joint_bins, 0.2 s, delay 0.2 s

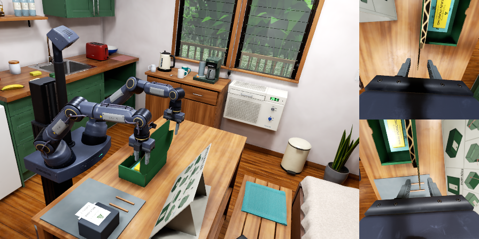R joints -17 46 -12 43 -7 94 -81, 601 -156 202, 0 7 -100, 100 -1 0, 44. L joints -7 45 10 43 -22 96 -78, 603 173 200, 0 -7 -100, -100 1 0, 44. Torso joints 442. Base. Camera 1081 -999 899, -32 84 -44, 91 39 10

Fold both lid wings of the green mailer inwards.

128 128 128 128 128 128 128 10 128 128 128 128 128 128 128 10 128 128 128 128
